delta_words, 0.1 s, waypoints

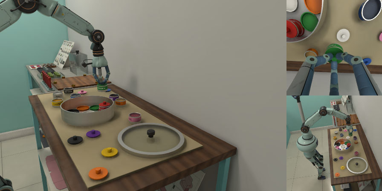R -233 312 1243, 7 100 5, -10 -5 99, 10, tips 0 -12 146, 11 7 146, -12 7 146. Base. Camera 444, 0 30 95, 100 -1 0

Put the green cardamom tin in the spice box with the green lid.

R left 8 up 7 near 77 cw 10 close 10t500513493i485490490m516491490 B500500500
